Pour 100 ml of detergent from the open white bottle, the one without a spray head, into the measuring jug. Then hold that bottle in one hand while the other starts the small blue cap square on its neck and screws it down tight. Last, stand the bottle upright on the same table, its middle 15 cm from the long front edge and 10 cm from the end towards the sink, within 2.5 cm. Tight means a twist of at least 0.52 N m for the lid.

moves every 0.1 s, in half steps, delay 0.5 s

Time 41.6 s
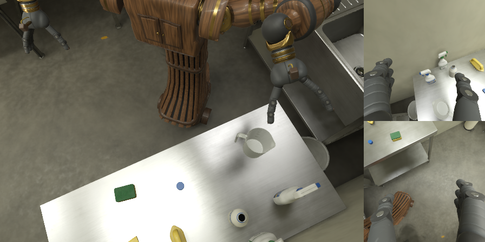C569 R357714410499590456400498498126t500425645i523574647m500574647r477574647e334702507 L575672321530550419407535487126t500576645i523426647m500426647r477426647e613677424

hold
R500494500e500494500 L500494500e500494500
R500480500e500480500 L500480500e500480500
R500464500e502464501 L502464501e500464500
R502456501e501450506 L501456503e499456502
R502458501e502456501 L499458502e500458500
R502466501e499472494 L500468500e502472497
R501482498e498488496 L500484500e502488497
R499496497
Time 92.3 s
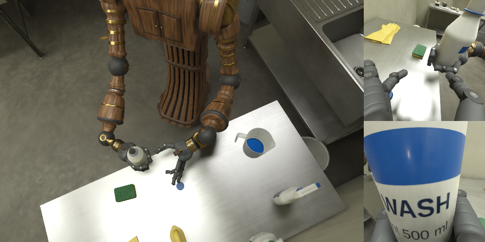C569 R448793307584502446446498416016t500479642i523513645m500512645r477511644e414763418 L472786306426556462447488584075t500553645i523400631m500460647r477399631e543780403

R453496477499514513500 L531514485524458470500t500497500i500498498m500501500r500498498
R453498477499516513500 L529518485522460474500m500498500r500498498
R454498475499516513500i500492497m500492497r500495499 L525522483517464478500t500497500m500498500
R456498476499516513500 L517530485510476485500i500496496m500496500r500496496
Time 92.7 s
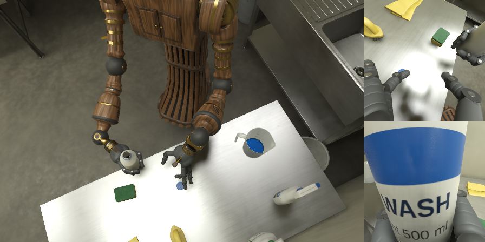C569 R437793301577509437437491423016t500479642i523513645m500512645r477511644e411763419 L479790300454579460424488564063t500543645i523400631m500463647r477399631e533777397

R456496476499516513500 L506538487t500498500
R456498479500514512500 L499530490
R458498480498512511500 L499512497
R466498483499512509500i500494499m500494499r500494499
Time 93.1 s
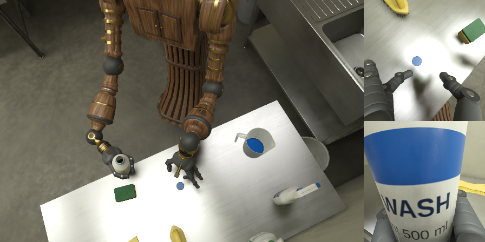C569 R427793296568515428430484430016t500479642i523513645m500512645r477511644e408762418 L487795297483592466407496535058t500541645i523400632m500466646r477400632e522773391

R477498488500508507500
R489498495500504504500 L500498500
hold
R500498500
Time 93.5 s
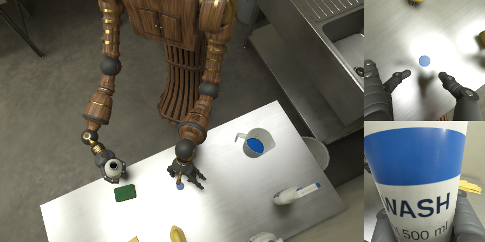C569 R417793290558520421425477438015t500479642i523512644m500511644r477512644e405760416 L488801294490594468404500528058t500539645i523400632m500463646r477400632e521773390

hold
hold
hold
hold
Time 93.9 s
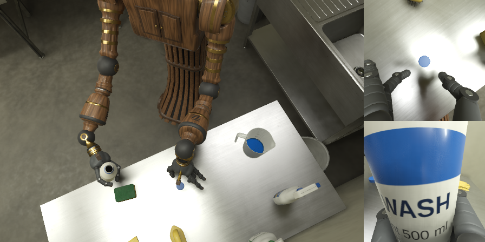C569 R412793288554522418423473442016t500479642i523513644m500512644r477512645e404759416 L488801294490594467404500529058t500539645i523400632m500463646r477400632e521773390

R502496501
hold
hold
L500502500
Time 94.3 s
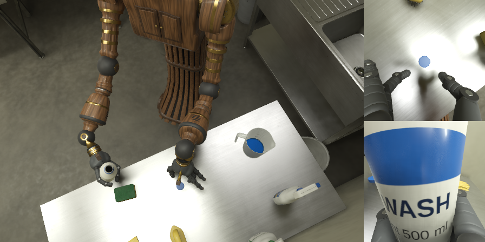C569 R412793288553522418423473442016t500479642i523513644m500512644r477512645e404759416 L488801294490594467404500529058t500539645i523400632m500463646r477400632e521773390

L498514492
L495528485
L496538481
L496542481t500497500i500497497m500503500r500497497
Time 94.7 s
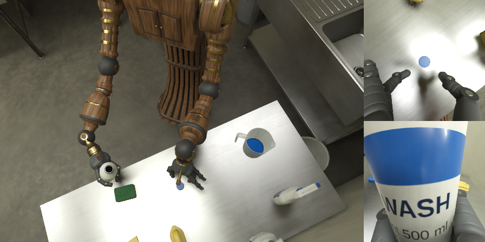C569 R412793288553522418423473442016t500479642i523513644m500512644r477512645e404759416 L488801294490594467404500529058t500539645i523400632m500463646r477400632e521773390

L497534486t500495499i500498498m500507499r500498498
L498526492t500497500i500497497m500503500r500497497
L499522497t500494499i500498498m500508499r500497498
L500520500t500497500i500496497m500502501r500496497
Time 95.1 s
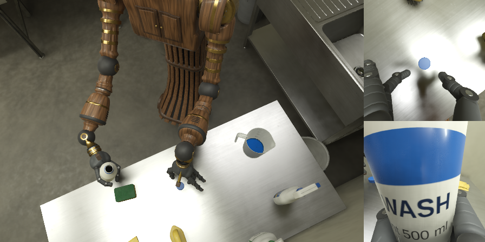C569 R412793288553522418423473442016t500479642i523513644m500512644r477512645e404759416 L487806291490594467404500529058t500539645i523400632m500463646r477400632e520772389

L500520500t500490500m500510501
L500518500t500489501m500511501
L500512500t500489500m500512500
Lt500493500m500502500
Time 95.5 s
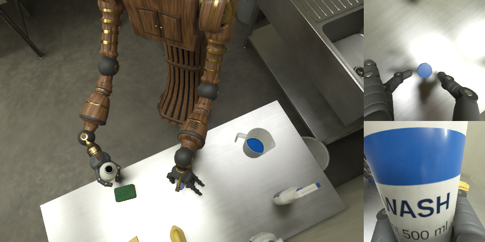C569 R412793288553522418423473442016t500479642i523513644m500512644r477512645e404759416 L487813288490594467404500529051t500536645i523401632m500467646r477401633e519771388

Lt500493498i500502502m500513496r500500499
Lt500486495i500505505m500525490r500503502
Lt500480492i500506505m500534484r500505504
Rt500518494i500493498m500493498r500493498 Li500506505r500506504
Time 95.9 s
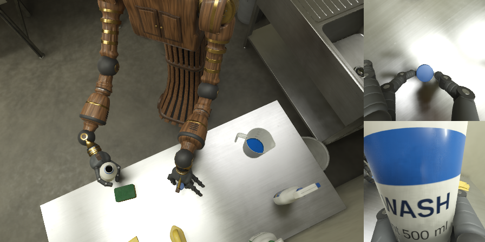C569 R412793288553522418423473442016t500479642i523513644m500512644r477512645e404759416 L487818288490594467404500529033t500527645i523398629m500476647r477399631e519772388

Lt500479492i500506505m500534485r500504503
Li500506505r500503502
Li500507505
hold
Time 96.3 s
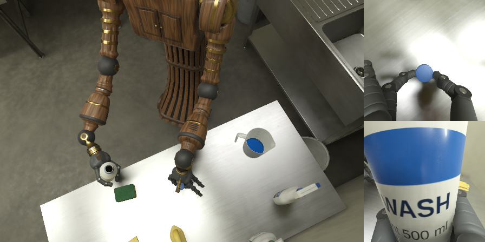C569 R412793288553522418423473442016t500479642i523513644m500512644r477512645e404759416 L487818288490594467404500529031t500525645i523400632m500477647r477403634e519772388

L500494500
L500476500i500503502r500498499
L499452502
R501498503 L487434506501502503500
